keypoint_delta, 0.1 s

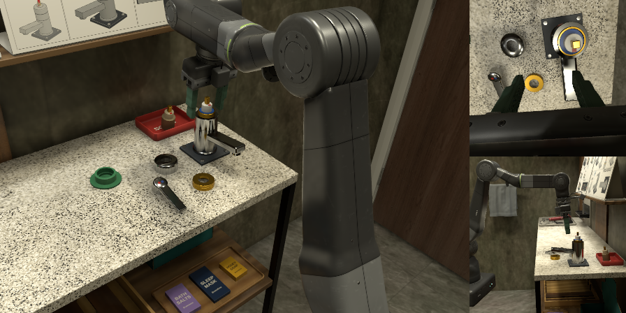R -26 497 915, -7 99 9, 78 0 63, 64. Base. Camera 1471, 4 56 83, 100 -8 0

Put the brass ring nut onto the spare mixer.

R501524484526501467477501508 B500500500
